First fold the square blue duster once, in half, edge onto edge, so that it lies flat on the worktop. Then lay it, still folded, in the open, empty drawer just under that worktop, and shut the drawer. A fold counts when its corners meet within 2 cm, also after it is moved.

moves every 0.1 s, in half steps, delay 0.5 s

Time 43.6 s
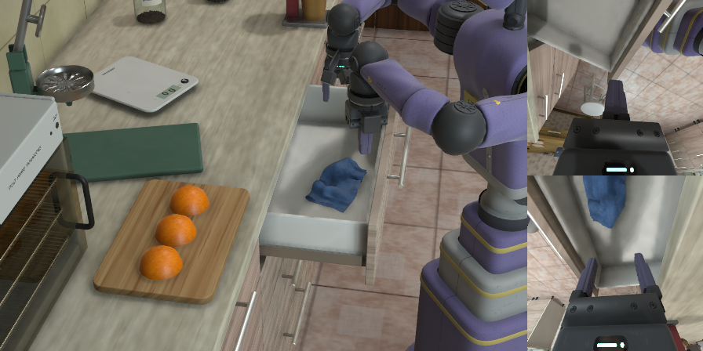C535 R532737657500600500403500523055e567692701 L537725586500600500599500516000e569684540

R496518465496506501500 L524506515500502500500
R490532445494510503500 L534512525500504500500
R485544427490512504493 L544516532500506500500
R484552417487514504500 L548518537500506500500
R483556418489516506484 L550520538500506500500
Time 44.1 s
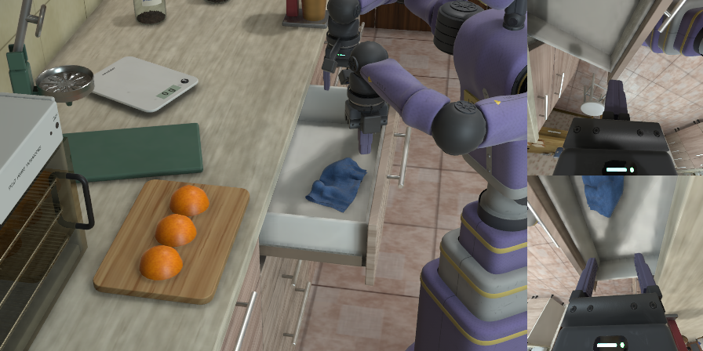C535 R533735661501600500403500523055e571692702 L537725586500600500599500516000e569684540

R484562425489516506500e438510452 L550524538501506499500
R484566428489516506492 L550528538501506499500
R484568431487514507500 L548530537
R487566436487514507500 L544528535500504500500
R490552453490512504500 L534520528501504501500
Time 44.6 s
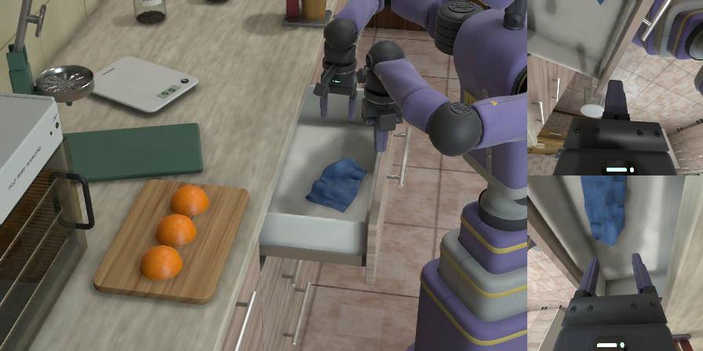C535 R529745645498600493405500532048e558693696 L547728593500600499599500512000e568685542

R493532468493508504500 L524514518503504500500
R497516483 L514506508501502499500
hold
hold
hold
